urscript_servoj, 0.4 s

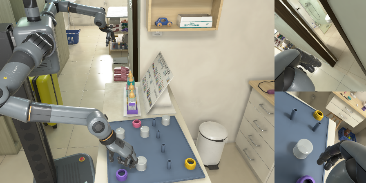R joints -49 59 21 113 49 -46 31, 311 -598 937, -11 6 -99, 88 -47 -13, 65, tips 17 6 123, 27 87 125, 6 87 124, -13 40 66. L joints 57 102 -61 109 -116 71 -98, 518 424 1119, 1 0 -100, -64 -77 0, 96, tips 17 13 122, 29 -106 123, 6 -107 125, -18 -107 121. Torso joints 783. Camera 168 -1184 1627, 29 81 -51, 94 -34 0
servoj([-0.8487, 1.0253, 0.3748, 1.9646, 0.8479, -0.8067, 0.5356]) # right
rq_move(83) # right
set_thumb([0.017, 0.006, 0.123]) # right
set_index([0.027, 0.087, 0.125]) # right
set_middle([0.006, 0.087, 0.124]) # right
set_ring([-0.013, 0.040, 0.066]) # right
servoj([0.9895, 1.7790, -1.0718, 1.9108, -2.0198, 1.2392, -1.7090]) # left
rq_move(0) # left
set_thumb([0.017, 0.013, 0.122]) # left
set_index([0.029, -0.106, 0.123]) # left
set_middle([0.006, -0.107, 0.125]) # left
set_ring([-0.018, -0.107, 0.121]) # left
set_torso([0.783])

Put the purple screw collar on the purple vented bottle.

servoj([-0.7956, 1.0072, 0.2923, 1.8902, 0.8185, -0.7479, 0.5051]) # right
rq_move(84) # right
set_middle([0.006, 0.088, 0.124]) # right
